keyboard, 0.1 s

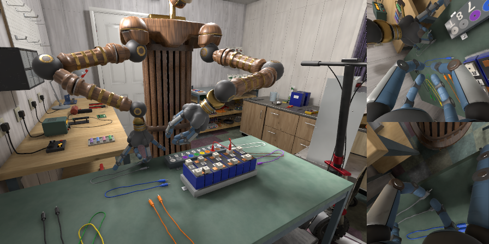R -216 509 834, 0 100 0, 68 0 -74, 24, tips 0 -21 163, 145 0 158, 0 22 163, -146 0 157. L -40 308 703, -70 71 12, 61 50 61, 30, tips 0 25 179, 25 0 179, 0 -25 179, -25 0 179. Base. Camera 529, 0 33 94, 100 -1 0

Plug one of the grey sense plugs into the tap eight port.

R> f6 s1
